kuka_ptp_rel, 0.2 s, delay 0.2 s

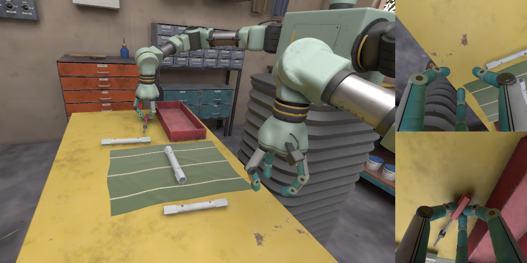R joints 84 53 -102 87 -118 86 23, 520 -363 21, 0 0 -100, -97 23 0, 11, tips 0 -18 146, 7 8 142, -8 8 142. L joints 62 53 -64 134 -148 131 29, 357 233 96, 0 0 -100, 100 0 0, 50, tips 0 33 147, 28 -17 147, -28 -16 147. Torso joints 352. Base. Camera 653 512 373, -36 -83 -42, -93 36 8

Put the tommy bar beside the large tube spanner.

R: PTP_REL {A1 1.85, A2 -1.34, A3 0.58, A4 4.52, A5 -0.73, A6 2.52, A7 3.43}
R: GRIP(0.0)
L: PTP_REL {A1 0.01, A2 -0.03, A3 -0.02, A4 -0.10, A5 0.00, A6 -0.02, A7 -0.05}
L: GRIP(49.8)
